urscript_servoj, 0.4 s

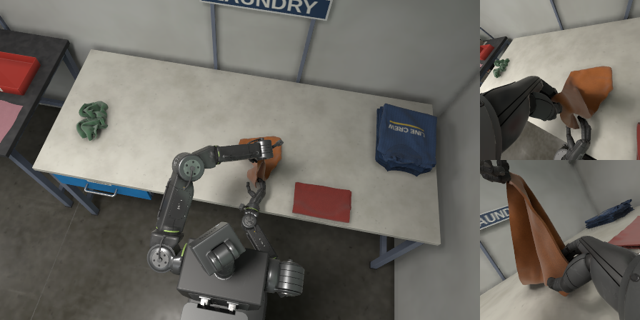R joints 3 7 -39 93 -81 -44 159, 539 -34 887, 84 50 -20, 54 -80 26, 35, tips 13 16 104, 18 64 106, 3 63 105, -10 64 102, -23 66 92. L joints 118 0 -119 75 102 -74 122, 565 -51 1086, -5 -30 -95, -65 -71 26, 0, tips 11 -49 98, 18 -46 105, 3 -44 104, -11 -41 102, -24 -42 92. Torso joints 756. Base. Camera -155 -62 2467, 45 6 -89, 18 -98 2
servoj([0.0538, 0.1260, -0.6893, 1.6288, -1.4124, -0.7751, 2.7767]) # right
rq_move(145) # right
set_thumb([0.013, 0.016, 0.104]) # right
set_index([0.018, 0.064, 0.106]) # right
set_middle([0.003, 0.063, 0.105]) # right
set_ring([-0.010, 0.064, 0.102]) # right
set_little([-0.023, 0.066, 0.092]) # right
servoj([2.0648, -0.0063, -2.0765, 1.3176, 1.7735, -1.2972, 2.1272]) # left
rq_move(255) # left
set_thumb([0.011, -0.049, 0.098]) # left
set_index([0.018, -0.046, 0.105]) # left
set_middle([0.003, -0.044, 0.104]) # left
set_ring([-0.011, -0.041, 0.102]) # left
set_little([-0.024, -0.042, 0.092]) # left
set_torso([0.756])
set_base([0.000, 0.000, 0.0000])

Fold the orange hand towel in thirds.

servoj([0.0593, 0.1206, -0.6888, 1.6228, -1.4077, -0.7740, 2.7710]) # right
rq_move(142) # right
set_thumb([0.013, 0.015, 0.104]) # right
set_little([-0.023, 0.065, 0.092]) # right
set_thumb([0.016, -0.060, 0.091]) # left
set_index([0.016, -0.031, 0.098]) # left
set_middle([0.004, -0.038, 0.101]) # left
